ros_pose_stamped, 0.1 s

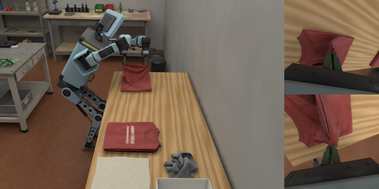R 367 -37 181, 1 -34 -94, 4 -94 34, 6. L 559 -29 179, 2 -34 -94, 5 -94 34, 5. Base. Camera 542 -2126 1041, 0 87 -49, 100 2 2
right_pose: {position: {x: 0.3667, y: -0.0369, z: 0.1806}, orientation: {x: 0.985, y: 0.018, z: 0.000, w: 0.173}}
right_gripper: {position: 0.0057}
left_pose: {position: {x: 0.5593, y: -0.0287, z: 0.1787}, orientation: {x: 0.985, y: 0.024, z: 0.004, w: 0.173}}
left_gripper: {position: 0.0048}
base: {forward: 0.0000, left: 0.0000, turn_left: 0.000}

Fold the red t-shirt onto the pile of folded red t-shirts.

right_pose: {position: {x: 0.3671, y: -0.0454, z: 0.1806}, orientation: {x: 0.985, y: 0.018, z: 0.000, w: 0.174}}
right_gripper: {position: 0.0072}
left_pose: {position: {x: 0.5594, y: -0.0381, z: 0.1787}, orientation: {x: 0.985, y: 0.024, z: 0.005, w: 0.173}}
left_gripper: {position: 0.0000}
base: {forward: 0.0000, left: 0.0083, turn_left: 0.000}
